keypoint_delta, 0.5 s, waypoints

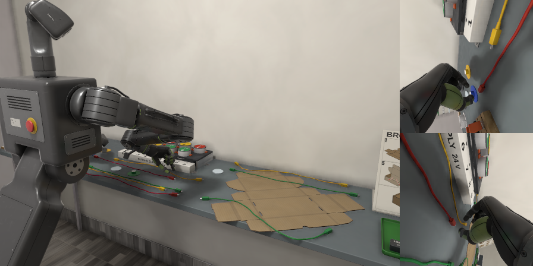R -130 495 1212, 60 71 -38, 55 -2 83, 9, tips 15 30 124, 15 64 125, 7 44 74, -10 40 66, -21 39 59. L -556 494 1491, -59 70 40, -54 2 -84, 9, tips 15 -30 124, 15 -64 125, 7 -44 74, -9 -40 66, -21 -39 59. Base. Camera 1339, 0 26 97, 100 0 0

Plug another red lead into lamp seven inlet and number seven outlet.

R498535501505493494509493502t500499500i500500500m500500500r500500500l500500500 L503535499496496498500496505t500501500i500499500m500500500r500501499l500500500 B500500500
